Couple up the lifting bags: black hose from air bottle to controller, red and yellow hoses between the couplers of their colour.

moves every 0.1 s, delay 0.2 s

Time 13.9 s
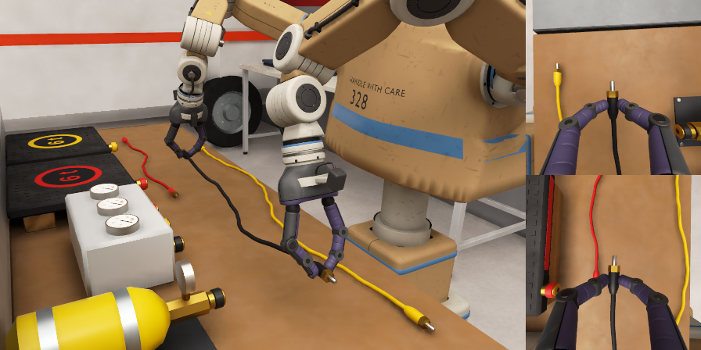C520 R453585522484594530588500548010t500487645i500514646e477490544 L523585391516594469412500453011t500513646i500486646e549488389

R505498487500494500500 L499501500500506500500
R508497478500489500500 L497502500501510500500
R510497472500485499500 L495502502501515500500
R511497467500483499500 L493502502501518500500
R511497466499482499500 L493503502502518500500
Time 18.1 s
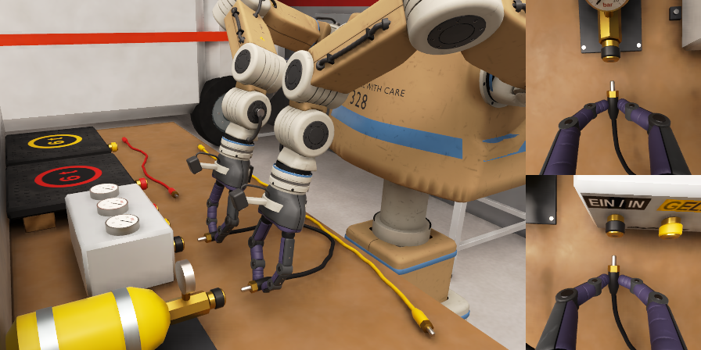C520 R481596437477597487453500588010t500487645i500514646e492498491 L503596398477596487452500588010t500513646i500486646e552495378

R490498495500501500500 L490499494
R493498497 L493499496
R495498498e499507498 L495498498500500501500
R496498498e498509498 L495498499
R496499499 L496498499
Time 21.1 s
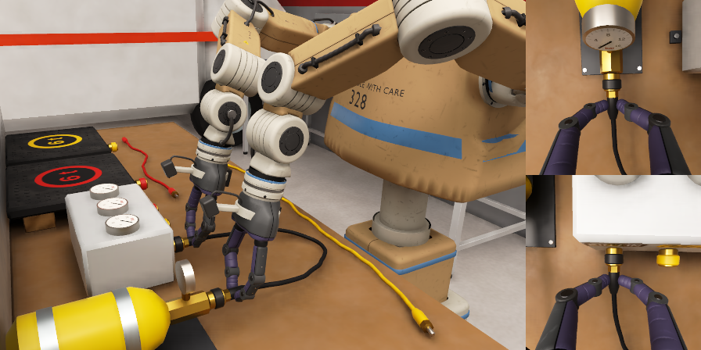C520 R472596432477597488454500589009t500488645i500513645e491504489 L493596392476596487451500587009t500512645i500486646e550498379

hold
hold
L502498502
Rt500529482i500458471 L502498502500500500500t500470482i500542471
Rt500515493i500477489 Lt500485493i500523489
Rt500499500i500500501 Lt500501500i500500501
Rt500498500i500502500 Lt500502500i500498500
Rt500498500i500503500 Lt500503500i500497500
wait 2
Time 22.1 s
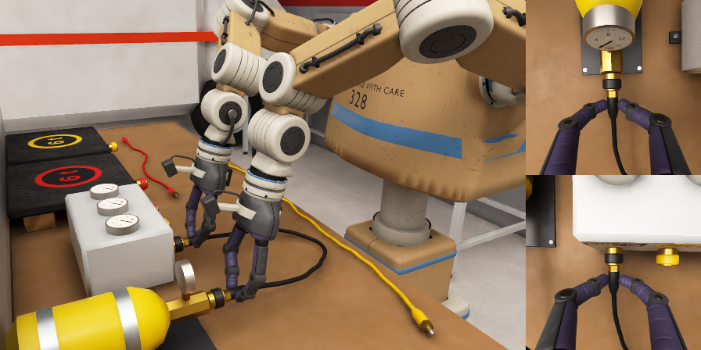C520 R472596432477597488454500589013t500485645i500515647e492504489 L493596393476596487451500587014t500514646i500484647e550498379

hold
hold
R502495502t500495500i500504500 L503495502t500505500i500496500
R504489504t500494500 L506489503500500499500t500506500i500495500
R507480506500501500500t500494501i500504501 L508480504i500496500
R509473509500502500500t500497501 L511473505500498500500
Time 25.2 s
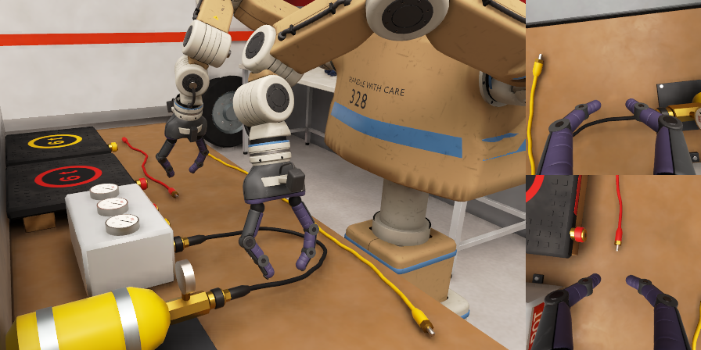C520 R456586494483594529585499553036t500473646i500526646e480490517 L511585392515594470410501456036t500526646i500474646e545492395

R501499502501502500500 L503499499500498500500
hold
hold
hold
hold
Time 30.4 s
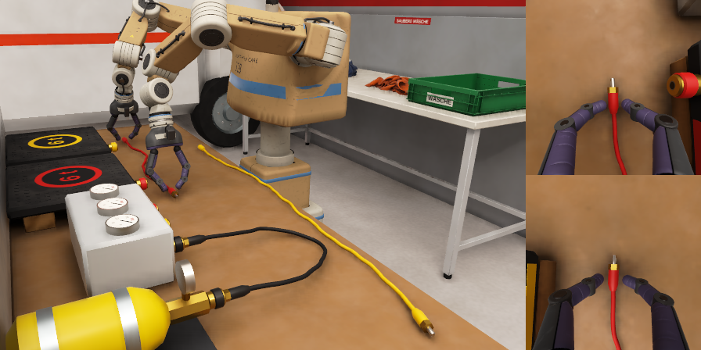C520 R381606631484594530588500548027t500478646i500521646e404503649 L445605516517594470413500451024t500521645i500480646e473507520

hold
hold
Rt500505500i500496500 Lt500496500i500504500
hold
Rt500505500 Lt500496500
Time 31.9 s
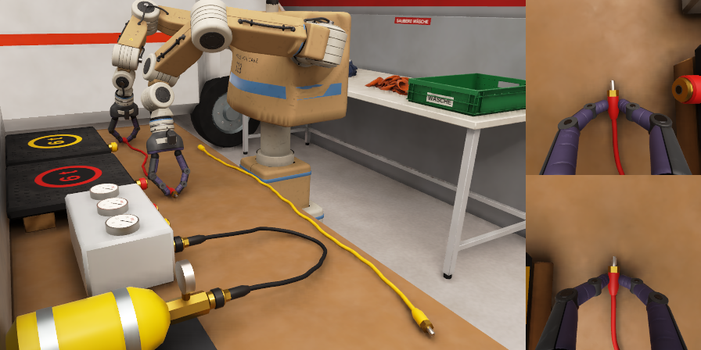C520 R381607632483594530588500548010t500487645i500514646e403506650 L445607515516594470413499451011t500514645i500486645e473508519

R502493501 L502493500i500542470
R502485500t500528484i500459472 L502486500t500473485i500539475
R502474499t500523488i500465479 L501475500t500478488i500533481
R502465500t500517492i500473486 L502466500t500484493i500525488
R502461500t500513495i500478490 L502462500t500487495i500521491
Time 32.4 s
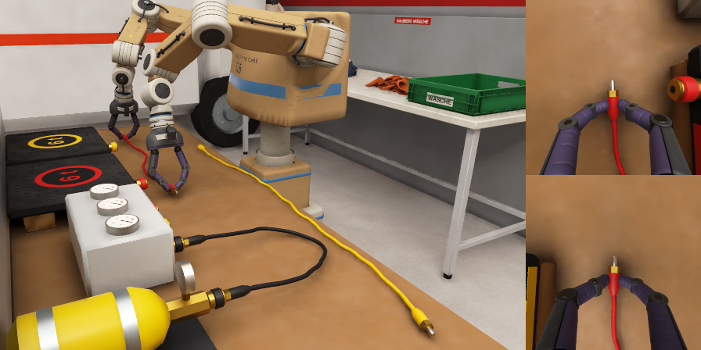C520 R381603632484594530588500548009t500488645i500514646e404504651 L445603515516594470413499451010t500513645i500487645e474506519

R502463501t500516493i500476488 L502464499t500485493i500523489
R501471500t500520491i500471485e507482499 L502472500t500485493i500522489
R501482500501500500500t500523488i500467481e506487495 L502482500t500486494i500521491
R501490500t500518492i500474487 L501490500
Rt500514494i500478490
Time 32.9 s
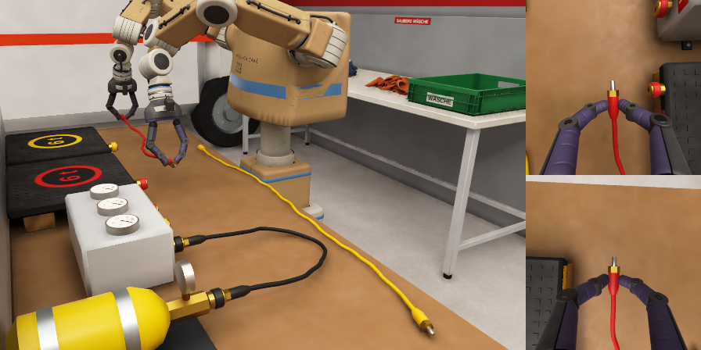C520 R381586632483594529588500548010t500487645i500514646e407493654 L445586515516594470413499451011t500514645i500487645e478494518

Li500521490
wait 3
L502499499
hold
hold
L502499500
hold
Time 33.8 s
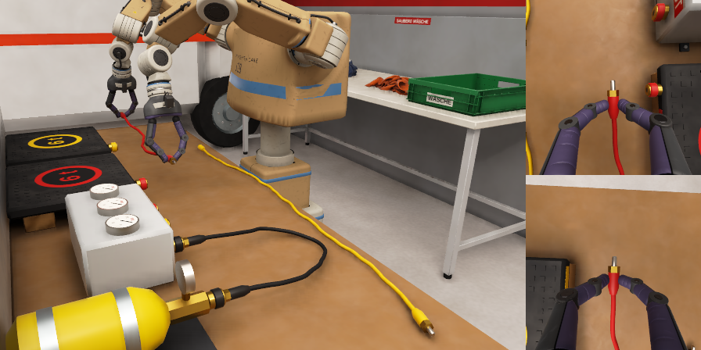C520 R381585632484594530588500548010t500487646i500514646e407491654 L445585515517594470413500451011t500514645i500487646e478493519

hold
B500503500
B499511500
B498523500
L504499497501500500500 B498535500
B498546499
B497554499
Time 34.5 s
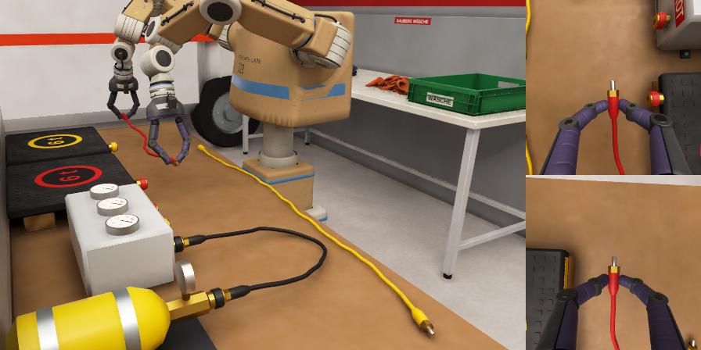C520 R385585627484594530588500548010t500487646i500514646e410491649 L449585509517594470413500451011t500514645i500487646e481493514

B496559500
B496561500
B496561500
B496560500
B497556500
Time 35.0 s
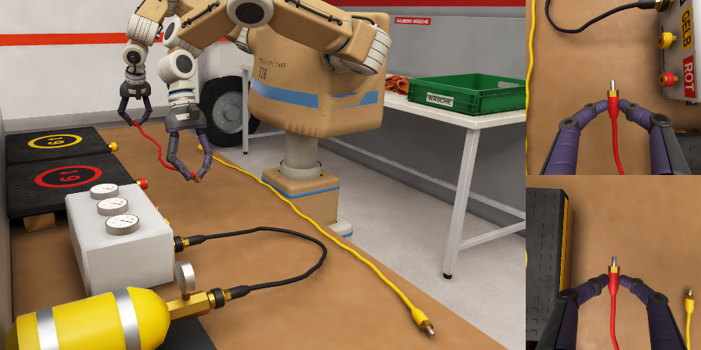C520 R402585600484594530588500548010t500487646i500514646e426491624 L466585482517594470413500451011t500514645i500487646e497493489

B497548500
B498538500
B499528500
B499514500
hold
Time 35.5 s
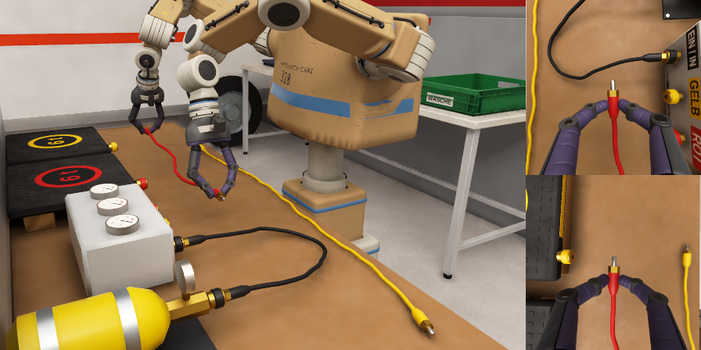C520 R416585577483594530588500548010t500487646i500514646e441491601 L480585460517594471413500451011t500514645i500487646e512493465

hold
hold
hold
hold
R504498496500497500500 L501499500500503500500
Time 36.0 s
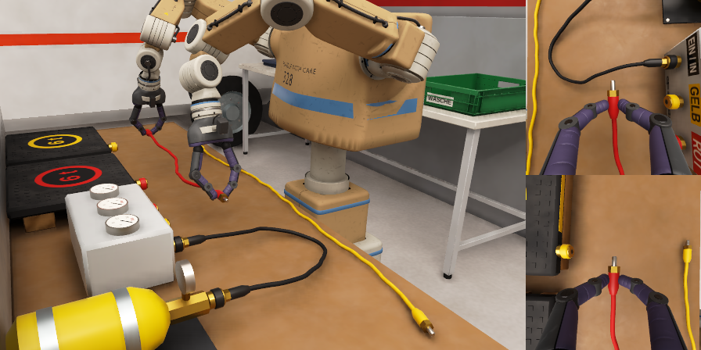C520 R417585576484594530588500548010t500487646i500514646e443491598 L481585459517594470413500451011t500514645i500487646e514493462

R506498492500494500500 L499500502500506500500
R508498484500489500500 L496501503501511500500e499498506
R511497478500485499500 L495503504501515500500
R514497475500483499500 L494503504501517500500
R514497474499482499500 L494503504501518500500
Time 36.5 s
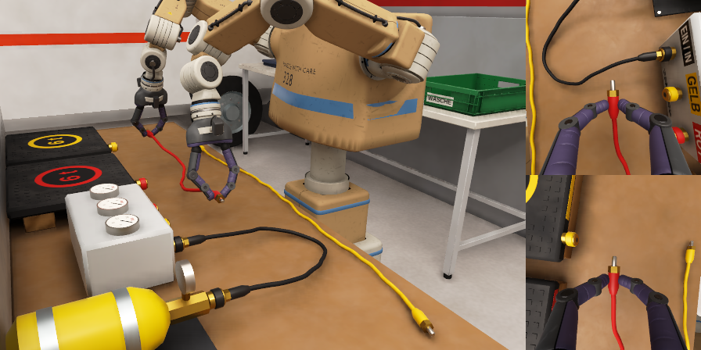C520 R418585572481594528583500556010t500487646i500514646e444490596 L480586459514594469409501460011t500514645i500487646e514492463

R513497473499482499500 L493503505501518500500
R513497473499482499500t500516493i500475488 L493503505502518500500t500482492i500526487
R513497474499482499500t500520490i500471484 L493502504502519501500t500486494i500521490
R513497474500482499500t500523488i500467480 L493502504501519501500t500483492i500526487
R514497474500482499500t500526486i500463477 L494503505501518500500t500479489i500530483
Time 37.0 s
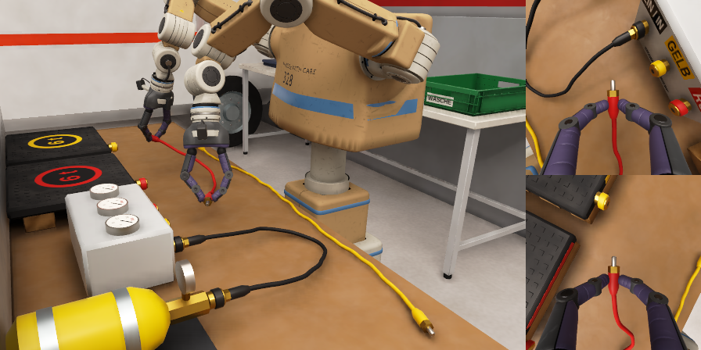C520 R425584556474595519556499583010t500487646i500514646e447488588 L474588462503595468400502496010t500514645i500487646e513492465

R514498474499482499500t500528483i500459472 L494503505501518500500t500476487i500534479e499506494
R514498474499481499500t500531481i500456468 L495503506502518500500t500473485i500538476e499509490
R513497475499482498500t500530481 L495503505502518500500t500471482i500541471
R513497475499482499500 L495503506501518500500t500470481i500543469
R514497475499482499500e509497486 L496503506501518500500
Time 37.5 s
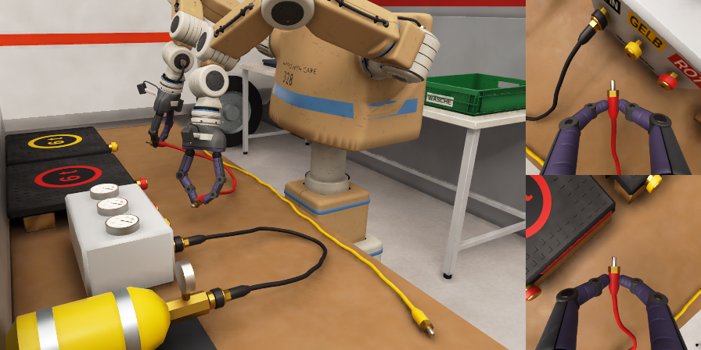C520 R432583541471595509524498597009t500488645i500514646e450487581 L470591465492596471405502531010t500513645i500487646e514492462

R514497476499482499500e509498486 L496503506501518500500t500471482
R514497475499482499500 L496503506501518501500
R514499475499482499500 L496503506502518500500
R514502475499482499500 L495502506502518500500
R514510474499482499500 L495502506501518500500
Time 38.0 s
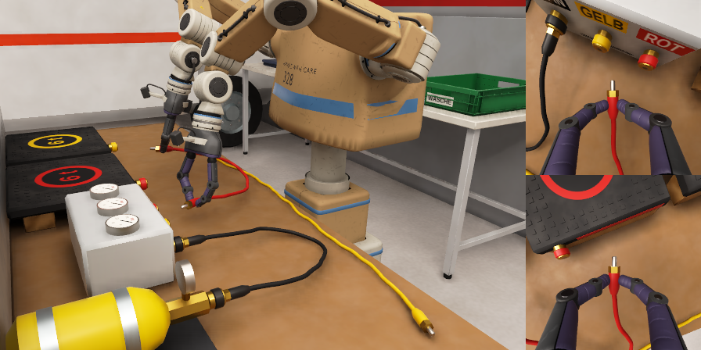C520 R439583527472596498489499599009t500488645i500514646e455486574 L467593468483596477422501562009t500512645i500487645e514493460

R514518473499482499500 L496503506501518500500e500510491
R512524476499484499500 L496503505501516500500e500511490
R509524480499487499500 L495502504501513500500
R504517487499491500500 L495500503501509500500
R500507494500496500500 L497499501501504500500t500473484i500541472
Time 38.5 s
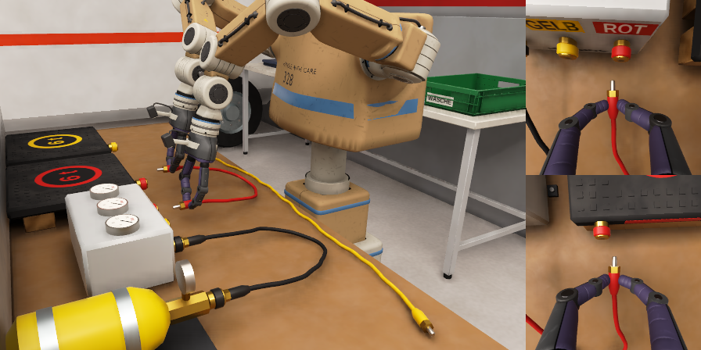C520 R446592512476596489458500591009t500488645i500514646e457492566 L463596471478596486446500584009t500512645i500487645e515495456

R500502497t500527484i500458471 L498499500t500478489i500534480
R500499499499500500500t500522488i500464478 Lt500484493i500527486
Rt500516492i500472485 Lt500488495i500521490
R500498501t500513495i500477489
hold
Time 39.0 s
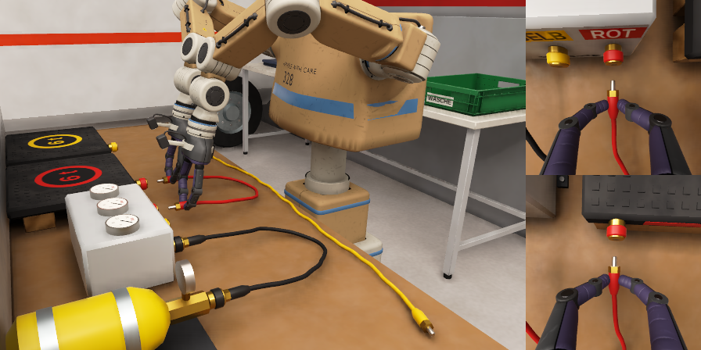C520 R446596509477596487452501588009t500488645i500514646e458496562 L461596471477597488451499587010t500513645i500487646e515496456

hold
R496499499501500500500 L497498499499500500500
R492499497501501500500 L493498498499499501500
R490499496 L491498498
R490499496 L490498497499499500500
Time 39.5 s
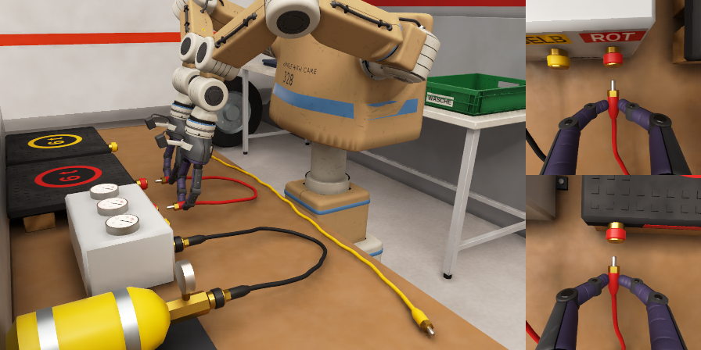C520 R445596508477597488452500588010t500487646i500514646e458497562 L460596470477597487451500587011t500514645i500487646e515496456

R491498497e499508497 L492499497499499500500
R494498497500501500500e498510498 L494499497
R496498498 L496498498e498508498
R497499499 L498498499e498509497
Rt500516492i500475487 L498498499t500484493i500523488
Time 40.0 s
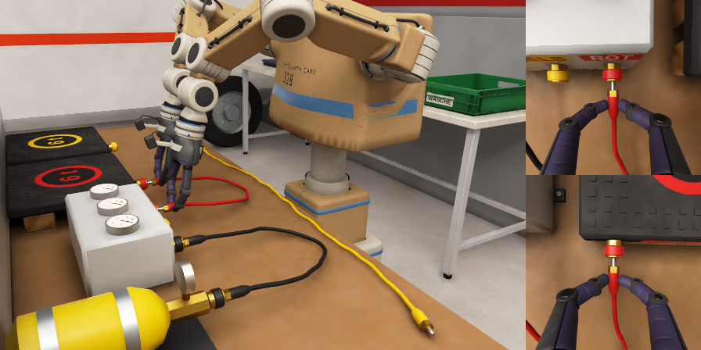C520 R440596506477597488454500589010t500487646i500514646e458500561 L455596468477596486450501587011t500514645i500487646e513498458

Rt500520490i500471484 Lt500481491i500528485
Rt500523488i500467480 Lt500478488i500532481
Rt500525486i500463476 Lt500475486i500536477
R498498500t500529482i500458470 Lt500471482i500541471
R497498499t500531481i500456468 L497498499t500470482i500543469
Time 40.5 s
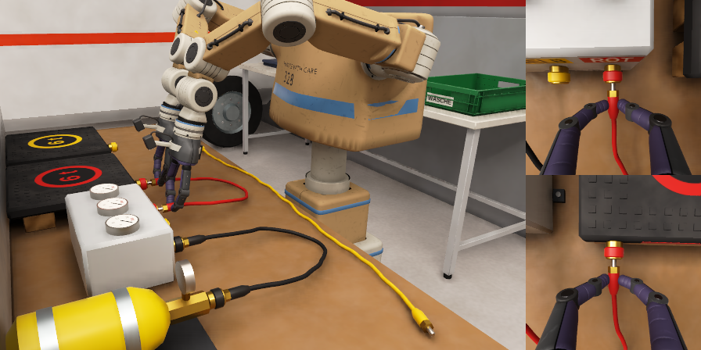C520 R440596506477597488454500589010t500487646i500514646e458500561 L455596468477596486450501587010t500513645i500487646e513499457

R495498498t500530481e499507498 L495498498
R493498497e498508499 L494498497
R493499497e499508498 L494499497
R493498497 L493498496
R491498496 L492498495
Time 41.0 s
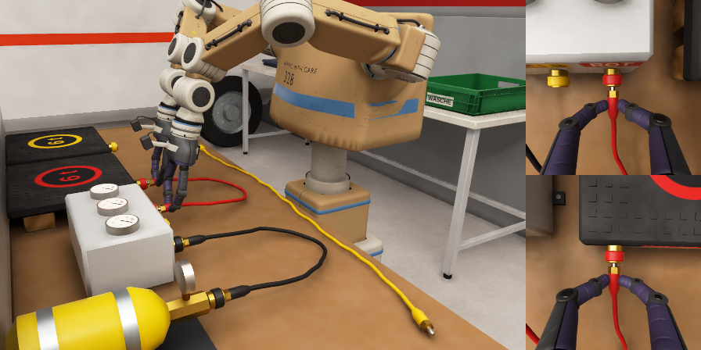C520 R439596505478597489453500589009t500488645i500514645e457502561 L454596468478596486450501587009t500512645i500487645e513500458

R490498496 L491499495
R489498495t500530481i500457469 L490499494
L491499495
hold
R495498499 L496498498
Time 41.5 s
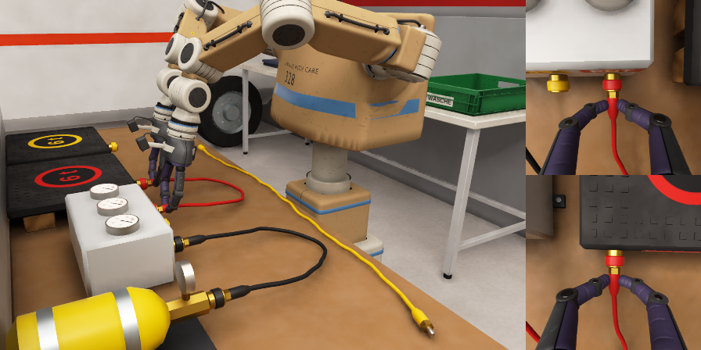C520 R437596504478597489453500588009t500488645i500514645e458504560 L452596467478597487450501587009t500512645i500487645e512501459

R498498501 L499498499
R501498502 L502498501
R503498503 L504498502
R503498504 L504498502
Lt500472484i500540473
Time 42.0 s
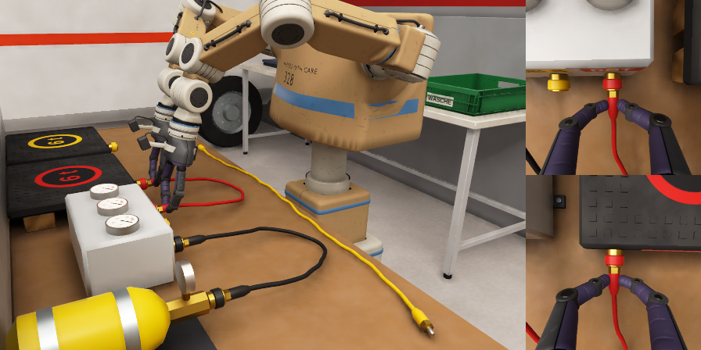C520 R437596504477597488454500589009t500488645i500514645e457503560 L453596467477596486450500587009t500512645i500487645e512501458

Rt500527484i500460474 Lt500478488i500533480
Rt500530481i500457469 Lt500480490i500530484
R502498502 Lt500477488i500534480
hold
R502498502
hold
Rt500526484i500461475 Lt500480490i500529484
Rt500512495i500482492 Lt500491497i500513495
Rt500499500i500501500 Lt500501500i500499500
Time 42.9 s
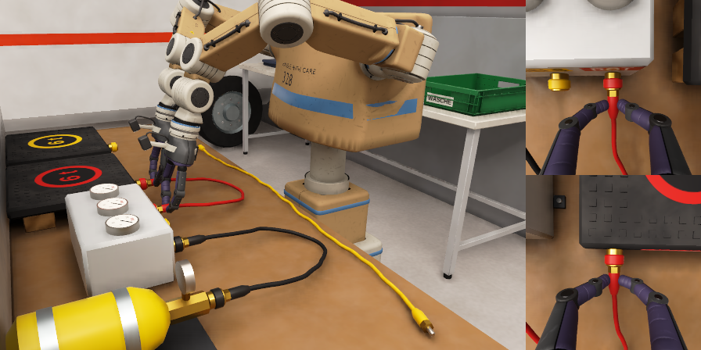C520 R438596504477597488454500589009t500488645i500514646e457502561 L453596467476596486450500587010t500513645i500487646e513500458

Rt500497500i500503500 Lt500503500i500497500
hold
hold
Rt500497500i500503500 Lt500502500i500497500
R502494502t500494501i500505501 L502494501t500505500i500495500
R506488504t500494501 L505487502t500505501
